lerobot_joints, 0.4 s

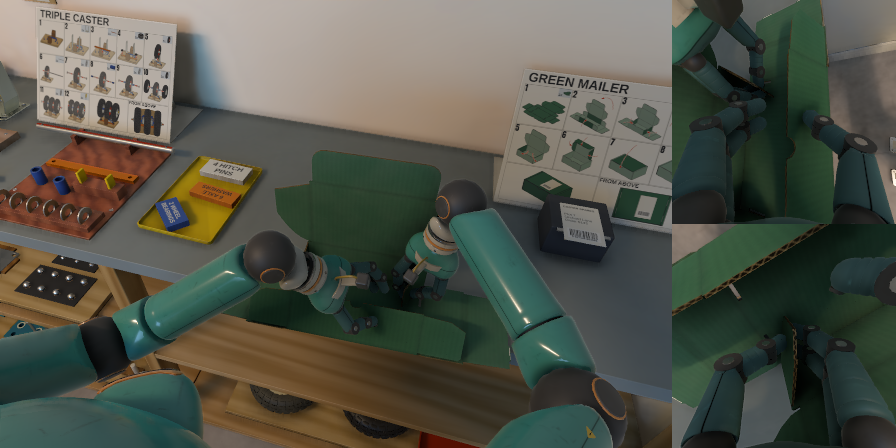R joints 65 47 -38 81 73 -95 -31, 548 -210 894, 4 18 -98, 35 92 18, 0, tips 0 -3 142, 12 10 147, -12 8 145. L joints 54 7 -37 100 32 -79 57, 478 -150 925, 39 -59 -71, -89 -4 -45, 40, tips 0 30 146, 12 -28 146, -12 -28 147. Torso joints 472. Base. Camera 3 -207 1551, 71 19 -68, 28 -96 2
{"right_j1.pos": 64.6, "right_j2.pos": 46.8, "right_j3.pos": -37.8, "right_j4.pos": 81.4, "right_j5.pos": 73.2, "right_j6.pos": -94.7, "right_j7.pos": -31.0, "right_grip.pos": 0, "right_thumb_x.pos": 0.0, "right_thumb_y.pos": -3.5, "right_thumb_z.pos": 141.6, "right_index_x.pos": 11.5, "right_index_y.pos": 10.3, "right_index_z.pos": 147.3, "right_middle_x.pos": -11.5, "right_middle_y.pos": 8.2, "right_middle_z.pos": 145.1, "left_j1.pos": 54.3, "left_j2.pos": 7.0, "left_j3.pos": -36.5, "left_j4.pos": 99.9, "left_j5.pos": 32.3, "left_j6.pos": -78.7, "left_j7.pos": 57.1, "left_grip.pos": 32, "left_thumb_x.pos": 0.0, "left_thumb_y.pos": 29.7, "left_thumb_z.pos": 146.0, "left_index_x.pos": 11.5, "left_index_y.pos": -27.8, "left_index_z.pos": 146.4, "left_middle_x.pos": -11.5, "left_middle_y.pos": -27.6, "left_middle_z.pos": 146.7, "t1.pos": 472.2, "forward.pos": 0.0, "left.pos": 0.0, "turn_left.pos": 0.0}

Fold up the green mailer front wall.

{"right_j1.pos": 64.4, "right_j2.pos": 46.0, "right_j3.pos": -38.7, "right_j4.pos": 79.9, "right_j5.pos": 73.0, "right_j6.pos": -94.6, "right_j7.pos": -31.7, "right_grip.pos": 0, "right_thumb_x.pos": 0.0, "right_thumb_y.pos": 20.5, "right_thumb_z.pos": 126.3, "right_index_x.pos": 11.5, "right_index_y.pos": -15.8, "right_index_z.pos": 133.1, "right_middle_x.pos": -11.5, "right_middle_y.pos": -15.5, "right_middle_z.pos": 134.0, "left_j1.pos": 53.9, "left_j2.pos": 7.2, "left_j3.pos": -38.0, "left_j4.pos": 104.0, "left_j5.pos": 30.3, "left_j6.pos": -80.6, "left_j7.pos": 58.9, "left_grip.pos": 26, "left_thumb_x.pos": 0.0, "left_thumb_y.pos": 23.2, "left_thumb_z.pos": 144.5, "left_index_x.pos": 11.5, "left_index_y.pos": -27.9, "left_index_z.pos": 146.7, "left_middle_x.pos": -11.5, "left_middle_y.pos": -27.9, "left_middle_z.pos": 146.8, "t1.pos": 470.9, "forward.pos": 0.2, "left.pos": 0.0, "turn_left.pos": 0.0}
